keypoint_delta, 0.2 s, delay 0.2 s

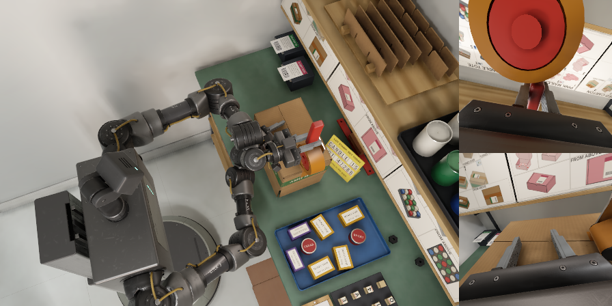R 183 1295 660, 80 19 57, 58 0 -81, 60. L 242 1110 535, 95 0 32, -32 0 95, 22. Base. Camera 1535, -2 91 40, 100 3 0

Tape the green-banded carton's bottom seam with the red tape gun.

R467486487504507495500507493 L495505529506502479492500521 B500500500
